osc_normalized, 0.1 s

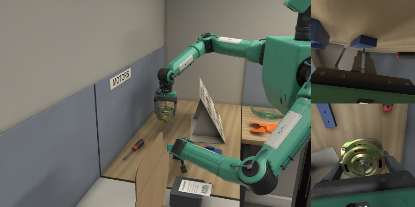R 593 -311 998, 0 0 -100, 96 -27 0, 94. L 539 -93 886, -1 -88 -48, 100 -2 0, 8. Base. Camera 660 1187 1563, -1 -95 -32, -100 1 0

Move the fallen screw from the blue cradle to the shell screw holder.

[0.000, 0.000, 0.000, 0.000, 0.000, 0.000, -0.52, 0.001, -0.002, -0.006, 0.000, 0.000, 0.000, 0.88, 0.000, 0.000, 0.000]
